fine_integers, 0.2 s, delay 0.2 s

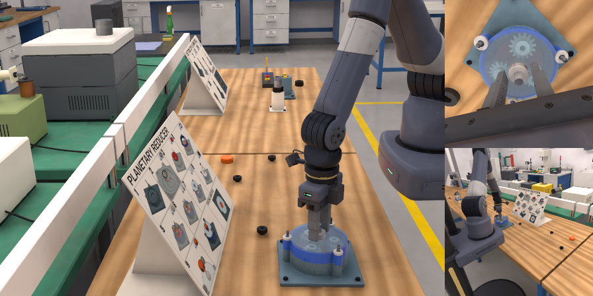R 369 268 84, 0 0 -100, -57 -82 0, 38. Base. Camera 526 1256 655, 4 -93 -36, -100 -3 -3
36877,26800,8416,-29974,9376,-43,3809,0,0,0

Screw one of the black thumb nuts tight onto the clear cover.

37139,24492,12995,-30062,9114,-46,4209,9,2,3
